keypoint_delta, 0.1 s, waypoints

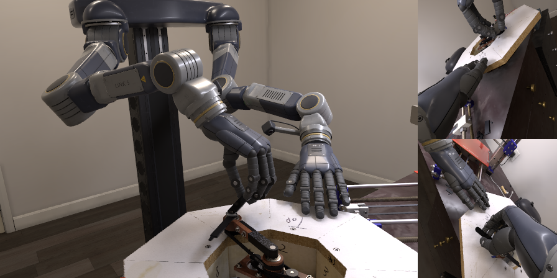R 53 228 518, -2 100 -5, 93 0 -36, 8, tips 16 35 124, 21 59 125, 4 59 125, -12 57 121, -28 57 109. L 180 308 586, -6 97 -26, 23 26 94, 30, tips 55 -104 74, 27 -143 97, 5 -154 101, -18 -144 98, -40 -124 84. Camera 355, -1 25 97, 100 6 0

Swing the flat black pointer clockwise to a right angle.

R516500489508500503488500501t501514495i500492497m500497498r500498499l500500500 L498507498497497497504508524t501499500i500502502m500511510r500502503l500500500
